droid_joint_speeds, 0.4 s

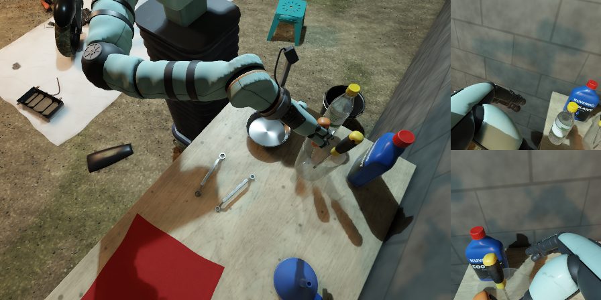R joints 58 66 -44 84 97 -56 82, 615 -267 287, 16 71 -68, 92 -35 -15, 81, tips 13 -11 103, 18 89 104, 4 90 105. L joints 78 55 -52 137 88 -115 -171, 421 59 365, 37 -67 -64, -78 -60 18, 81, tips 13 10 103, 18 -89 104, 3 -89 105. Torso joints 382. Camera 643 -610 720, -29 35 -89, 79 61 -2

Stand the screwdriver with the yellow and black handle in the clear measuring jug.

done
